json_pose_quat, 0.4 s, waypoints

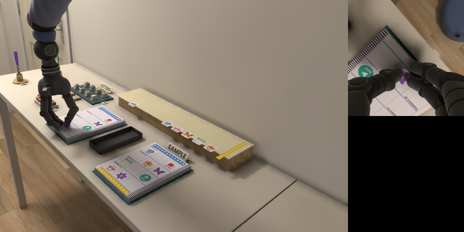R 615 -17 -13, 6 -11 -99, -80 59 -11, 7, tips 0 -16 177, 15 14 178, -15 13 178. Camera 380 -1062 530, 51 74 -44, 84 -55 5
{"arm": {"position": [0.615, -0.017, -0.013], "rotation": [0.003, -0.450, 0.891, -0.062], "gripper": 0.007, "thumb": [0.000, -0.016, 0.177], "index": [0.015, 0.014, 0.178], "middle": [-0.015, 0.013, 0.178]}}

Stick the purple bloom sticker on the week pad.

{"arm": {"position": [0.617, -0.018, -0.014], "rotation": [0.007, -0.521, 0.851, -0.061], "gripper": 0.009, "index": [0.015, 0.015, 0.178], "middle": [-0.015, 0.017, 0.180]}}
